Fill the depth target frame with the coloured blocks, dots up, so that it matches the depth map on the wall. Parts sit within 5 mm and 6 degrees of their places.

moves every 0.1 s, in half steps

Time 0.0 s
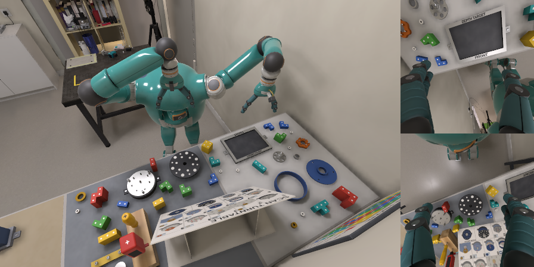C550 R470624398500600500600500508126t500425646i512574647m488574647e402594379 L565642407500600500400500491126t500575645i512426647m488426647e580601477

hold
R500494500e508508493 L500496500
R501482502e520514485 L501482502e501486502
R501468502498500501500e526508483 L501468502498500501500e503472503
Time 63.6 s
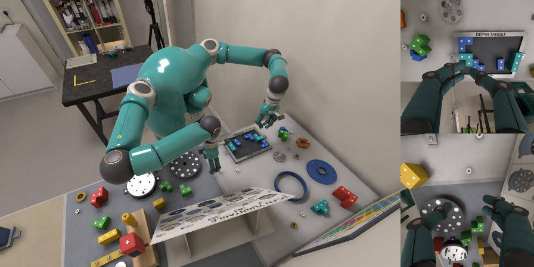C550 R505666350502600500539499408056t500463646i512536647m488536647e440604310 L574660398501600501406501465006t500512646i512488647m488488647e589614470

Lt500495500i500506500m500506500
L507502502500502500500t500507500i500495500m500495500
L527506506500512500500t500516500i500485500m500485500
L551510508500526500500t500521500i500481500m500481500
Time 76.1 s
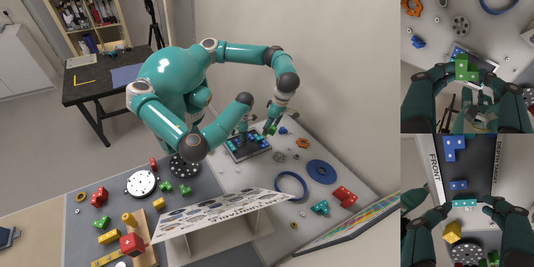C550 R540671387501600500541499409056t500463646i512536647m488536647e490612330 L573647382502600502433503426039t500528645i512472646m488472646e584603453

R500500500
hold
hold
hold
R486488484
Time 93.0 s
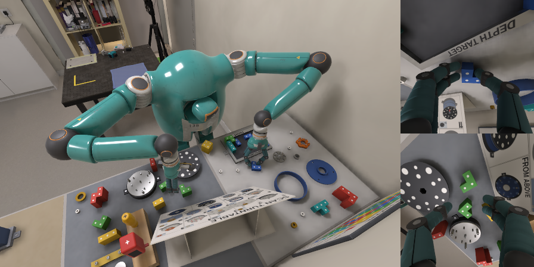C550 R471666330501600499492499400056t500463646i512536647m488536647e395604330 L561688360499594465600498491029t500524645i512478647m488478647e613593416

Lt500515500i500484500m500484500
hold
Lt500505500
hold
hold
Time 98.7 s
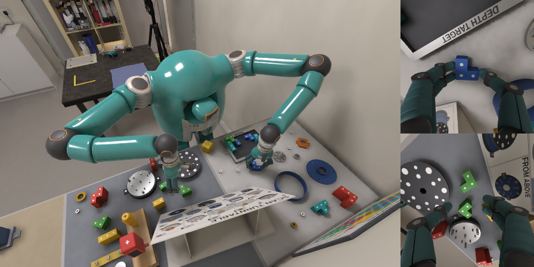C550 R471666330501600499492499400056t500463646i512536647m488536647e395604330 L563687356502600499600498491040t500529645i512472647m488472646e605588402

L501444502500502500500t500488497i500508498m500508498
L504418507500510500500i500508498e505452534
L511410513500524500500i500509498e509450546
L515430520500554500500e513468546
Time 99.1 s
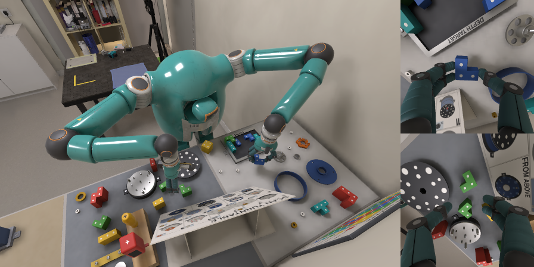C550 R471666330501600499492499400056t500463646i512536647m488536647e395604330 L564672358502600499598498482039t500528645i512472646m488472646e606580409

L516460524502580499500
L518482523502594499500
L518490523500598500500
L518494523500600500500e515504531
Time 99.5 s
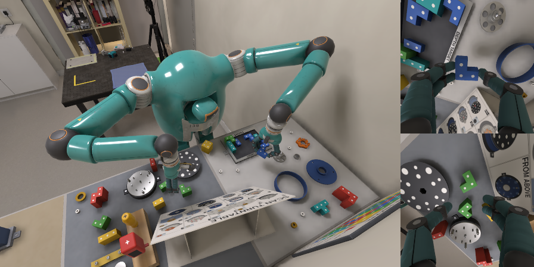C550 R471666330501600499492499400056t500463646i512536647m488536647e395604330 L567666363501600499568498426039t500528645i512472646m488472646e610579418

L516498524502598499500e514502529
L514500523502598499500e513506525
L511502522500600500500e513508525
L509500522500600500500e510504524
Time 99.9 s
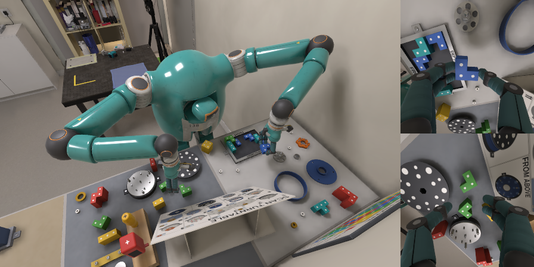C550 R471666330501600499492499400056t500463646i512536647m488536647e395604330 L571666368501600499501499400039t500528645i512472646m488472646e613580423

L508500523500600500500e510506524
L504500524500600500500e509508522
L499500523500600500500e506504517
L495502523500600500500e504502513
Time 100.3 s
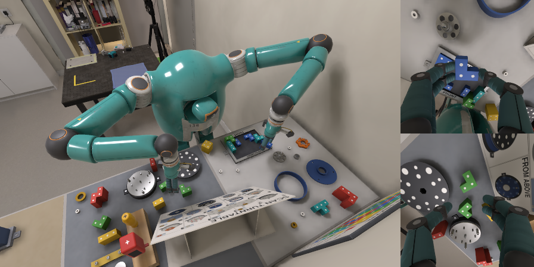C550 R471666330501600499492499400056t500463646i512536647m488536647e395604330 L571666373501600500433500426039t500528645i512472646m488472646e615581428

L490500522500598500500
L486498521500598500500
L484498520500600500500
L483500518500600500500e497500499
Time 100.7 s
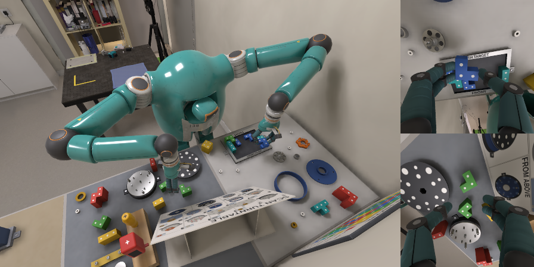C550 R471666330501600499492499400056t500463646i512536647m488536647e395604330 L569666378501600500401501490039t500528645i512472646m488472646e615582430

L480502517502598499500e498498494
L476502516500598500500e497500492
L473506520501598502500e499504492
L472510518500598500500e497504484
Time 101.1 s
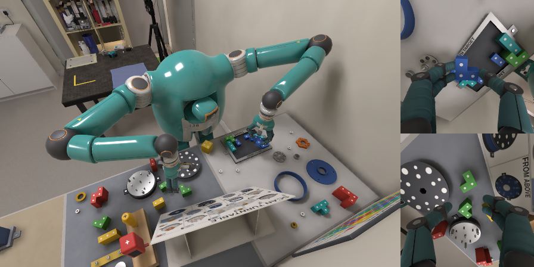C550 R471666330501600499492499400056t500463646i512536647m488536647e395604330 L564666381501600500419501559039t500528645i512472646m488472646e615582429

L473520520500592500500e498508482
L475546519500566500500
L478570518500538500500
L485566511501516502500
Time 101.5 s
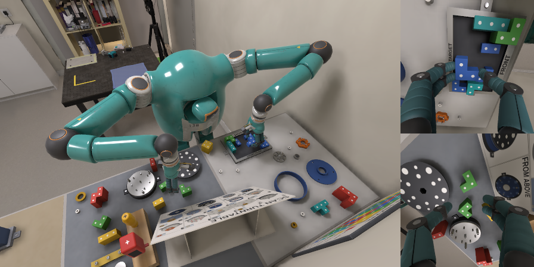C550 R471666330501600499492499400056t500463646i512536647m488536647e395604330 L559676385502600500457501591039t500528645i512472646m488472646e615587422

L495546504
L500526500
L500514500
hold
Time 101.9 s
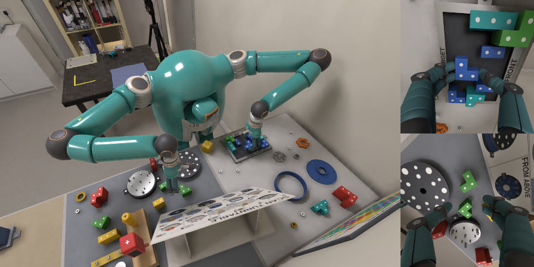C550 R471666330501600499492499400056t500463646i512536647m488536647e395604330 L558683385501600500459501591039t500528645i512472646m488472646e615592420

hold
L500500500
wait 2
L500506500499500498500
L498512501
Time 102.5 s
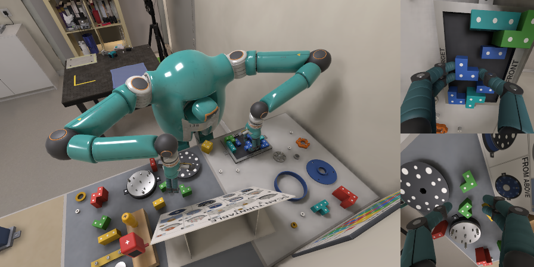C550 R471666330501600499492499400056t500463646i512536647m488536647e395604330 L558684385502600499459501591039t500528645i512472646m488472646e615592419

L498514501
L500510500
L500508500
L500508500
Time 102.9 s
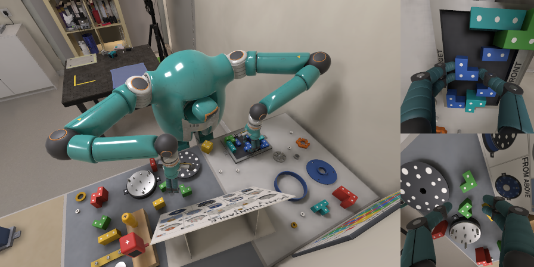C550 R471666330501600499492499400056t500463646i512536647m488536647e395604330 L558686385502600499459501591039t500528645i512472646m488472646e615594418

hold
hold
hold
R511498513 L500500500502500499500t500494498i500504499m500504499
R521496527 L500502500t500499500i500501500m500501500
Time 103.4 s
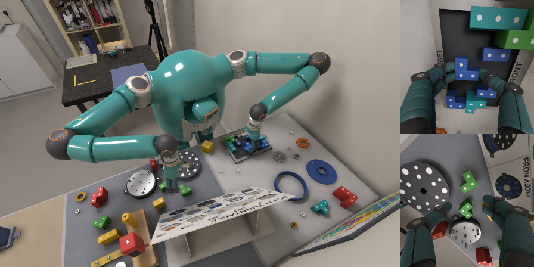C550 R472666331501600499492499400056t500463646i512536647m488536647e396604329 L558687385502600500459501591039t500528645i512472646m488472646e615594418

R525494530 L500500500500500500500t500502500i500498500m500498500
R521496527 L500496500t500503500i500497500m500497500
R514498516 L500480500t500504500i500496500m500496500e497480505
L500458500t500508500i500492500m500492500
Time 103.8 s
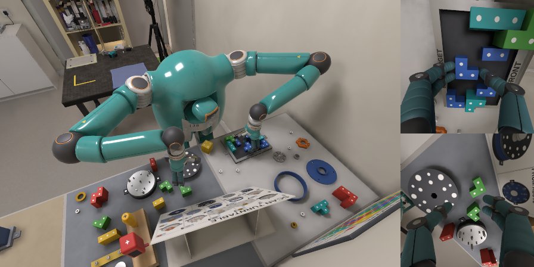C550 R476665336501600499492499400056t500463646i512536647m488536647e401605327 L558685385502600500459501591045t500531645i512469647m488469646e614593418

L499434498t500515500i500485500m500484500
L500424500t500515500i500485500m500485500
L500434500t500511500m500489500
L500454500
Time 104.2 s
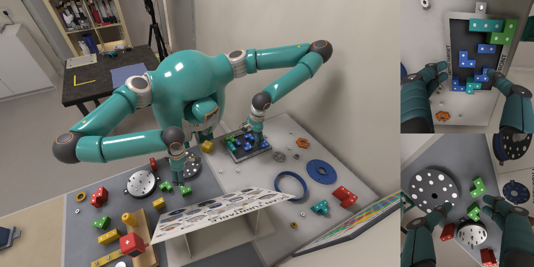C550 R476665337501600499492499400056t500463646i512536647m488536647e401605327 L558671386502600500459501591074t500546645i512455647m488454646e614584424

L500476500
Lt500501500
hold
L500500500
B500499499
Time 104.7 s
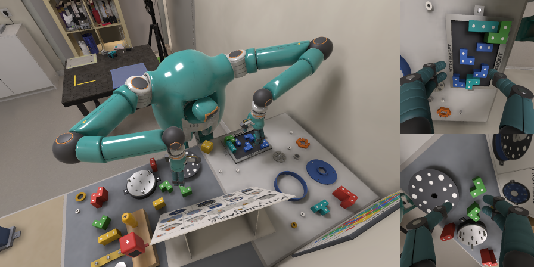C550 R476665337501600499492499400056t500463646i512536647m488536647e401605327 L557667386502600500459501591078t500548646i512453647m488453646e614583425

B502496489
B506490472
B509485456
B510482449
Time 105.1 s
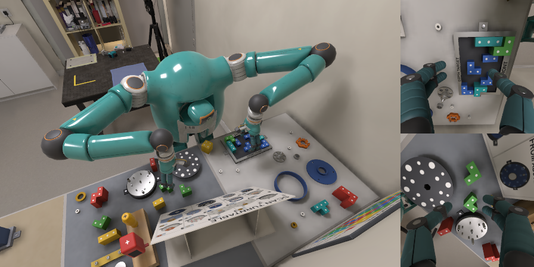C550 R464665333501600499483499402056t500463646i512536647m488536647e391605330 L550667375502600500467501595078t500548646i512453647m488453646e611583412

B509483453
B507488466
hold
hold
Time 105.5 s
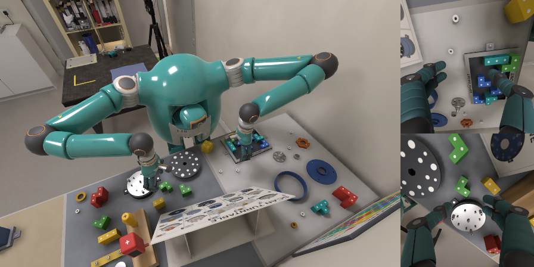C550 R452665331501600499475499403056t500463646i512536647m488536647e376605336 L541667365502600500475501597078t500548646i512453647m488453646e604583394

hold
hold
hold
hold
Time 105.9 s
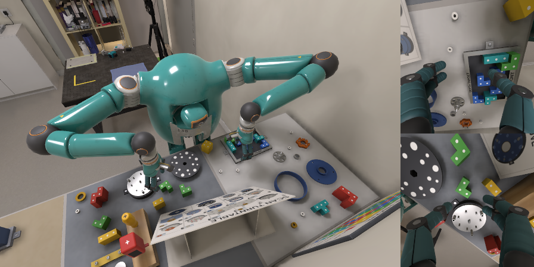C550 R453665332501600499475499403056t500463646i512536647m488536647e377605335 L542667366502600500475501597078t500548646i512453647m488453646e605583395

hold
hold
hold
hold
L513500489500484500500
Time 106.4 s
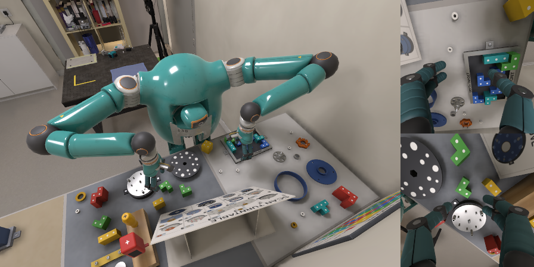C550 R453665332501600499475499403056t500463646i512536647m488536647e377605335 L542667366502600500475501597078t500548646i512453647m488453646e605583395

L530500477500466500500
L546500466500444500500
L554500459500428500500
L557500456500416500500e510500524
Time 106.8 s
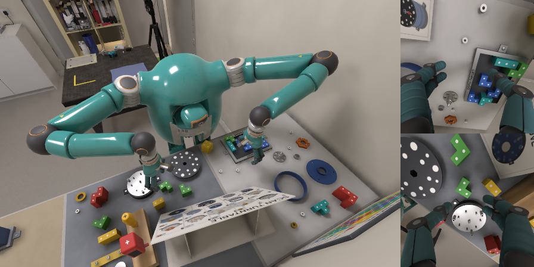C550 R453665332501600499475499403056t500463646i512536647m488536647e377605335 L551667359502600500440501580078t500548646i512453647m488453646e607584400

L556500458500412500500e506498519
L550500460499410498500e506500513
L549502463500410500500e505504509
L547500465500408500500e502502506
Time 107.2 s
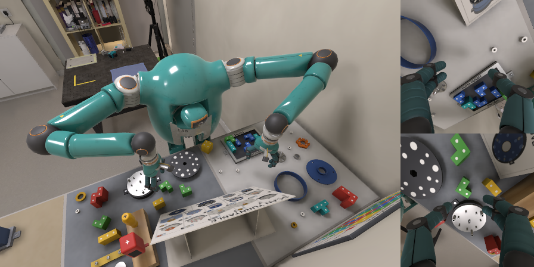C550 R453665332501600499475499403056t500463646i512536647m488536647e377605335 L562667351501600501404500526078t500548646i512453647m488453646e609584403

L546498466499408498500e501500504
L544500467499408498500e500500500
L542500467499406498500
L541500470499406498500
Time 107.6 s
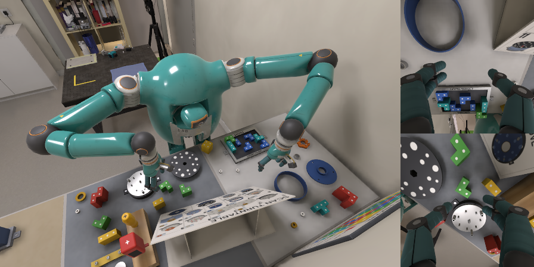C550 R453665332501600499475499403056t500463646i512536647m488536647e377605335 L571667344500600501409501458078t500548646i512453647m488453646e609584404

L541500470500406500500
L541500470500406500500
L541500470499406498500e496494493
L541500470499406498500
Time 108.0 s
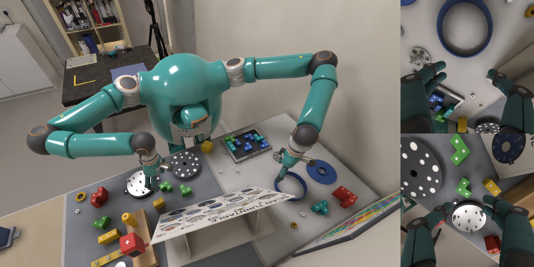C550 R453665332501600499475499403056t500463646i512536647m488536647e377605335 L580667338500600501457500409078t500548646i512453647m488453646e608585402

L540498468497406499500
L541502470500406500500
L542502469500406500500
L542500467500406500500e492498482
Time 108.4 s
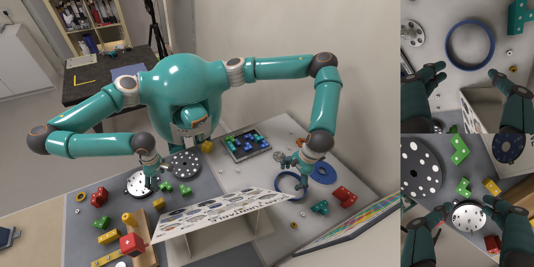C550 R453665332501600499475499403056t500463646i512536647m488536647e377605335 L589667331500600500526500403078t500548646i512453647m488453646e608586400

L542498467499406498500e489496478
L544498467499408498500e488498477
L546500466500408500500
L547504463500408500500
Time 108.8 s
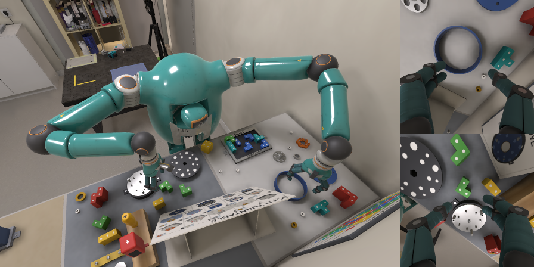C550 R453665332501600499475499403056t500463646i512536647m488536647e377605335 L598667324500600499582500442078t500548646i512453647m488453646e605585395

L549500463500410500500
L552500460499412498500
L553502457499414498500
L555512456500420500500
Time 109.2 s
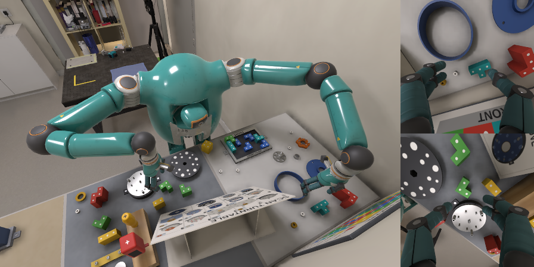C550 R453665332501600499475499403056t500463646i512536647m488536647e377605335 L609667315500600500600500505078t500548646i512453647m488453646e602589387

L552520460500430500500
L534528474499456498500
L517530488499482498500
L507524496
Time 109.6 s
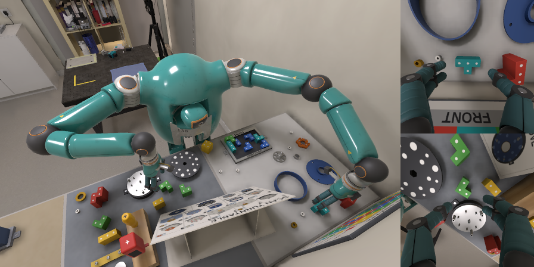C550 R453665332501600499475499403056t500463646i512536647m488536647e377605335 L617672309500600500592500539078t500548646i512453647m488453646e598596380

L502514499
L500506500
hold
L500500500
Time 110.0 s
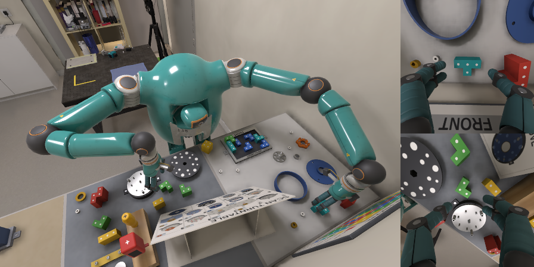C550 R453665332501600499475499403056t500463646i512536647m488536647e377605335 L617674309500600500592500539078t500548646i512453647m488453646e598597379

hold
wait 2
L500520500500496500500t500497500i500502500m500502500
L502540499500494500500t500494500i500505500m500505500
L503544501500496500500t500498500i500502500m500502500
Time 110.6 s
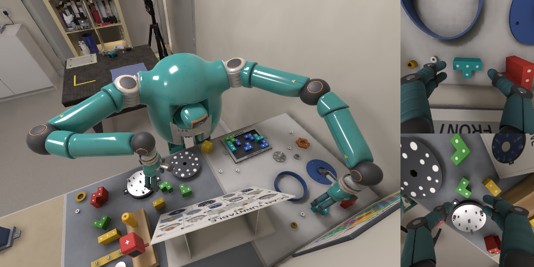C550 R453665332501600499475499403056t500463646i512536647m488536647e377605335 L617678309500600500591500541075t500546646i512454647m488454646e598599378

L500532500t500501500
L498520501t500502500i500498500
L500512500
Li500499500
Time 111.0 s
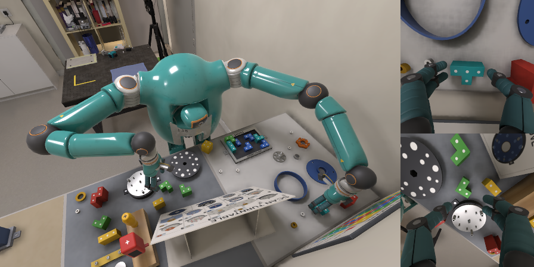C550 R453665332501600499475499403056t500463646i512536647m488536647e377605335 L617683309501600500591500541074t500546646i512455647m488455646e598602378

L500502500
hold
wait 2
L500504500t500495500i500505500m500505500
L499508498
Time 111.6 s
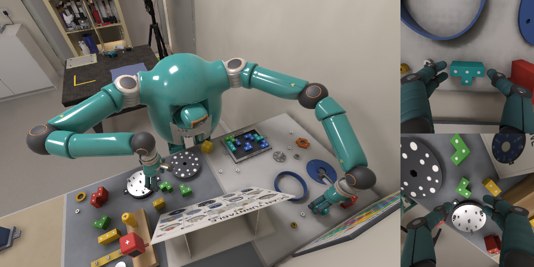C550 R453665332501600499475499403056t500463646i512536647m488536647e377605335 L617684309501600500591500541073t500546646i512455647m488456646e598602378

Li500505500m500505500
Lt500495500i500505500m500505500
Lt500495500i500505500m500505500
Lt500499500i500505500m500505500
Lt500498500i500501500m500501500
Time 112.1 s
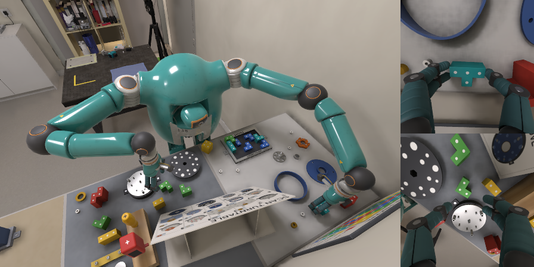C550 R453665332501600499475499403056t500463646i512536647m488536647e377605335 L617685309501600500591500541062t500541646i512461647m488461646e597603377

L500494500t500493499i500504500m500504500
L500472500t500488498i500506499m500507499
L499444503t500487498i500508499m500508499
L487414506i500510499m500510499e506440519
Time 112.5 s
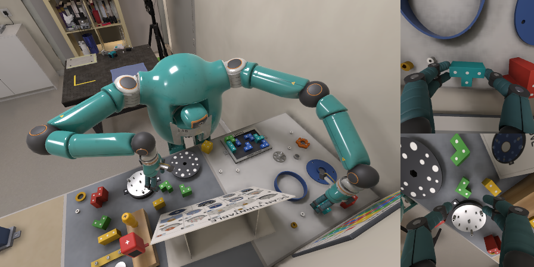C550 R453665332501600499475499403056t500463646i512536647m488536647e377605335 L617679309501600500591500541061t500539645i512461647m488461647e598599379

L469400515e508426529
L438422529
L414454539
L420486537
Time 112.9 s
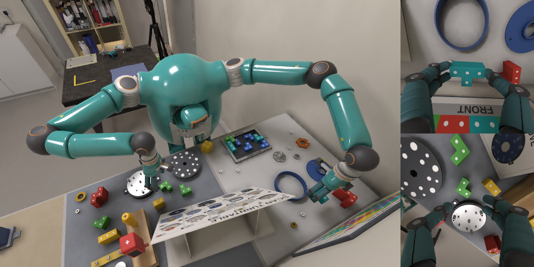C550 R453665332501600499475499403056t500463646i512536647m488536647e377605335 L605663315501600499591499541060t500539645i512462647m488462647e600585387

L441496526
L469500515
hold
hold
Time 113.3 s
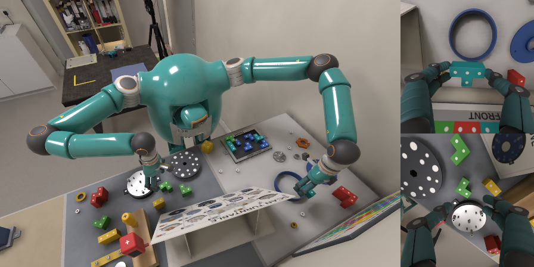C550 R453665332501600499475499403056t500463646i512536647m488536647e377605335 L597662318501600499591499541060t500539645i512462647m488462647e601582390

hold
B500500501
B500498508
B499495520
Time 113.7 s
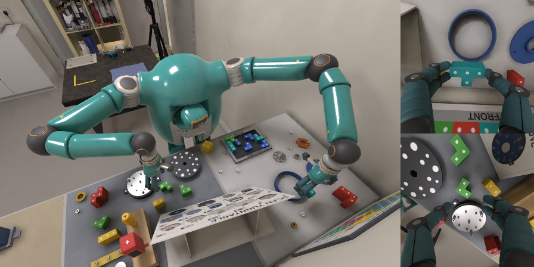C550 R454665331501600499476499403056t500463646i512536647m488536647e378605334 L598662319501600500591499542060t500539645i512462647m488462647e601582391

B499492535
B498489549
B498486560
B498484567
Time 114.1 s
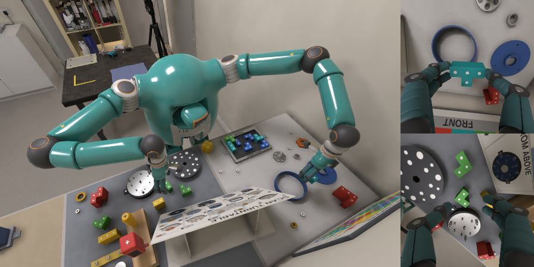C550 R462665329501600499489499401056t500463646i512536647m488536647e386605321 L607662336501600500584499554060t500539645i512462647m488462647e600582407

B498483572
B498483573
B498483571
B498484566
